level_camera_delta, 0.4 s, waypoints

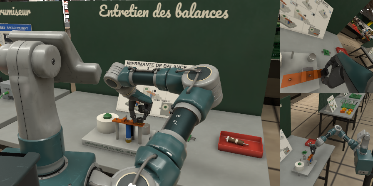R -2 426 909, -1 100 1, 85 0 53, 16, tips 13 25 124, 15 68 125, 6 44 65, -10 41 59, -22 39 53. Base. Camera 572, 0 33 94, 100 0 0

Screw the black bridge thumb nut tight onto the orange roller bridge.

R501499499501398500505t500496500i501502500m500500500r500500500l501501500 B500500500
